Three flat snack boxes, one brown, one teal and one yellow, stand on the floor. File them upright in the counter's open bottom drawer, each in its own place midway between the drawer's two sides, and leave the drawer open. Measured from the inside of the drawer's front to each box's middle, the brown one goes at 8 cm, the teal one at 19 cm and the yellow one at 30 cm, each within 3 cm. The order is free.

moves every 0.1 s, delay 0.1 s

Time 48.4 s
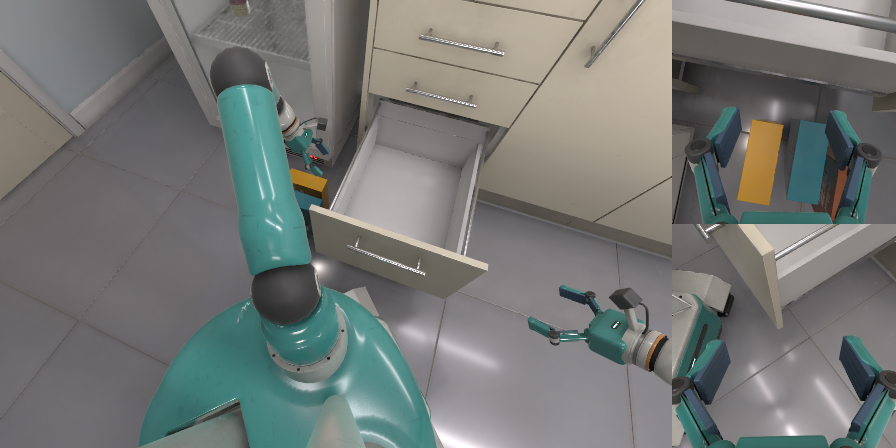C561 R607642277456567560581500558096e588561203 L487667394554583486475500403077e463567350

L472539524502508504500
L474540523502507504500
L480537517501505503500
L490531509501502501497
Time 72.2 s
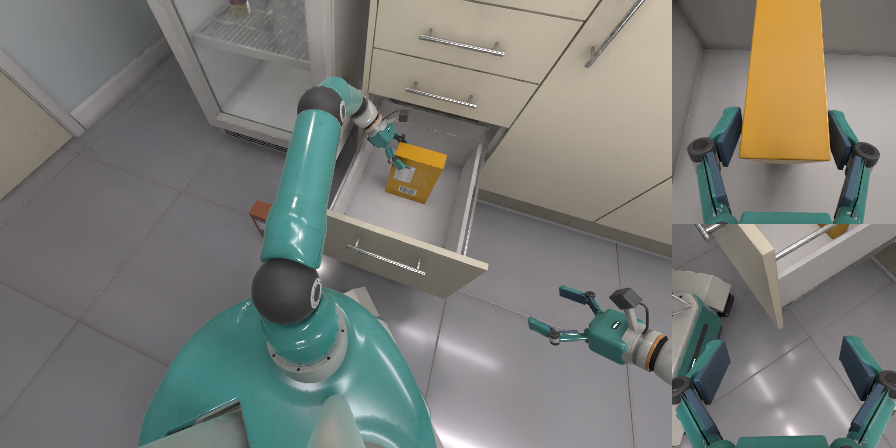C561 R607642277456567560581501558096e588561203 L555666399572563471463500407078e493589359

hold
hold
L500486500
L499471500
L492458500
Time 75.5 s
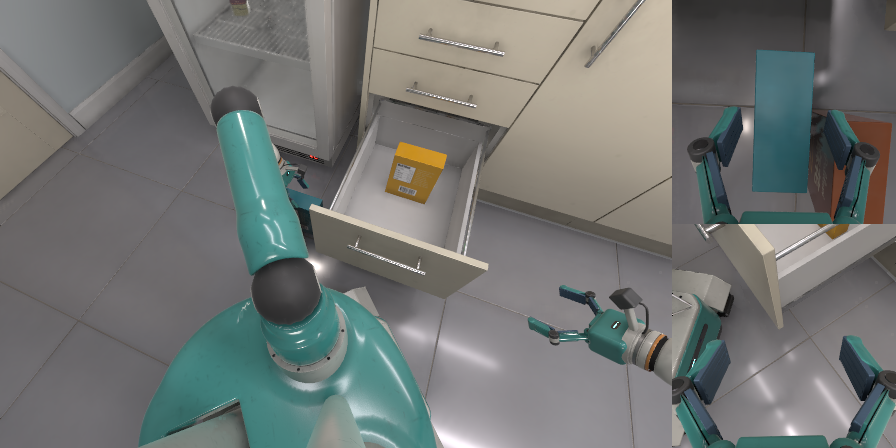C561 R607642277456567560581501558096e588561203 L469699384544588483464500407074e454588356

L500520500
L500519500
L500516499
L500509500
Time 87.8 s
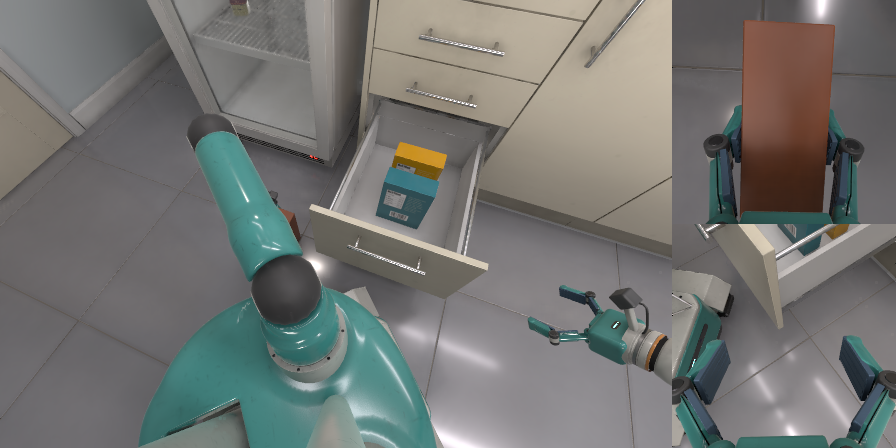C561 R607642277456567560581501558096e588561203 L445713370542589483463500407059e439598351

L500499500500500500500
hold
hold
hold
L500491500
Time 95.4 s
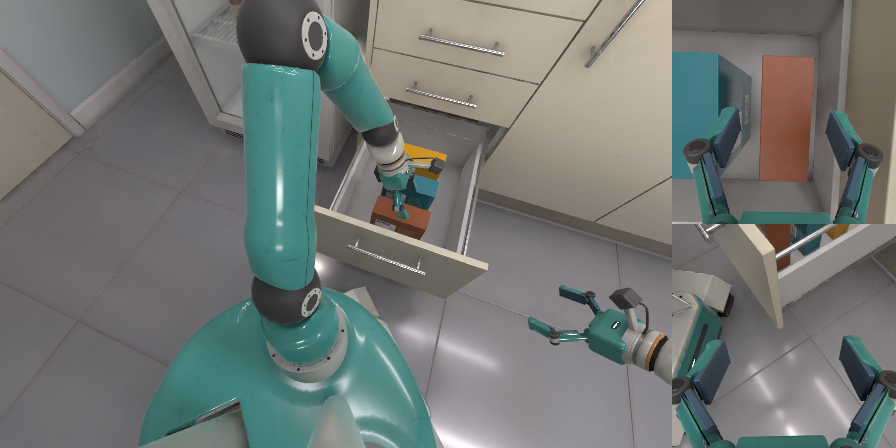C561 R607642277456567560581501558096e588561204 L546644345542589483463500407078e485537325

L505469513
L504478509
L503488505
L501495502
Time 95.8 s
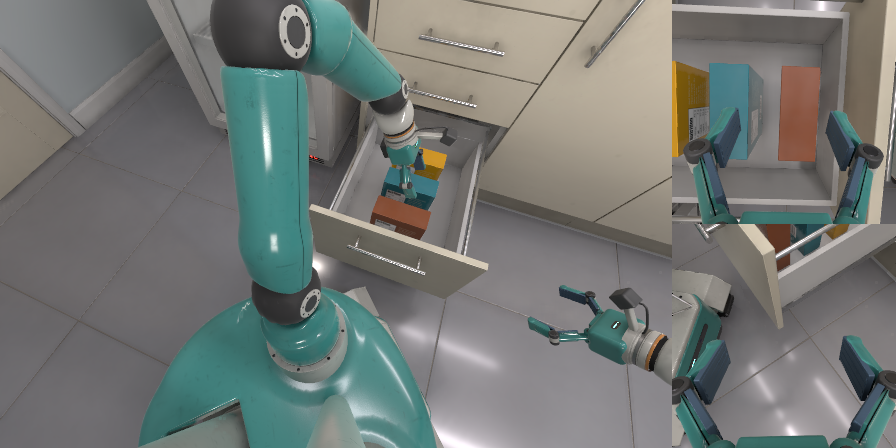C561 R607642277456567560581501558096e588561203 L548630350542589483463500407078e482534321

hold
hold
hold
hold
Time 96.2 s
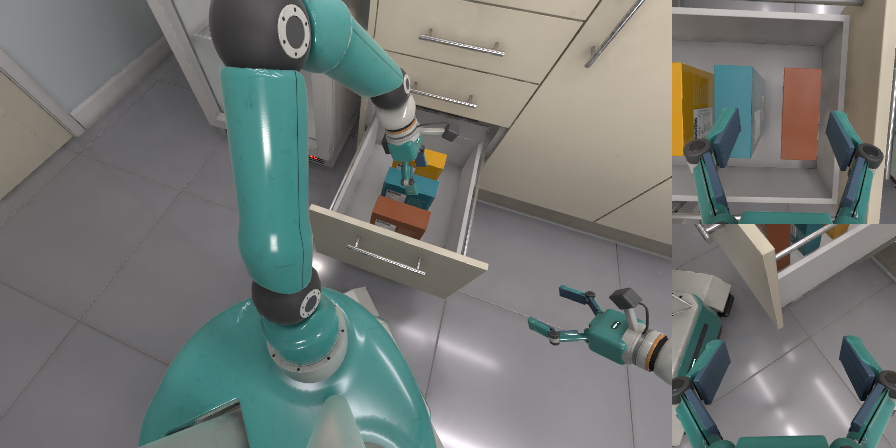C561 R607642277456567560581501558096e588561203 L548629350542589483463500407078e482534321

hold
hold
hold
hold
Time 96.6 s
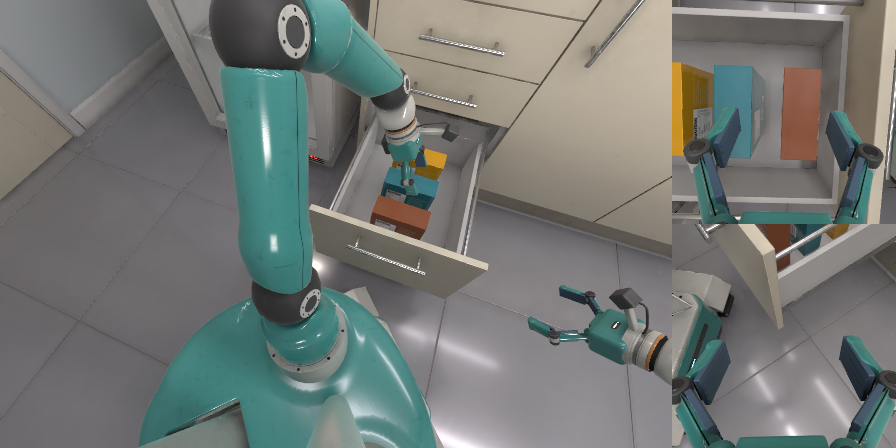C561 R607642277456567560581501558096e588561203 L548629350542589483463500407078e482534321

done
